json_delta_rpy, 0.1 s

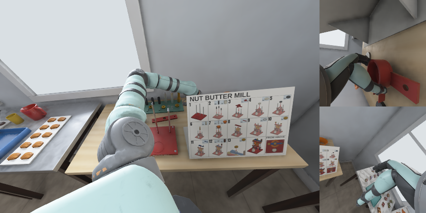R 457 -99 1419, 0 0 -100, 100 0 0, 81, tips 13 -10 103, 18 89 104, 3 90 105. L 558 435 887, 40 24 -88, -51 86 1, 68, tips 13 1 104, 21 -81 105, 5 -80 105. Base. Head 63 37. Camera 100 80 1377, 28 71 -65, 88 -46 -11

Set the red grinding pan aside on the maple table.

{"right": {"position": {"x": -0.3, "y": -0.2, "z": 0.1}}, "left": {"position": {"x": 0.0, "y": -0.2, "z": 0.7}, "grip": 0.66}}
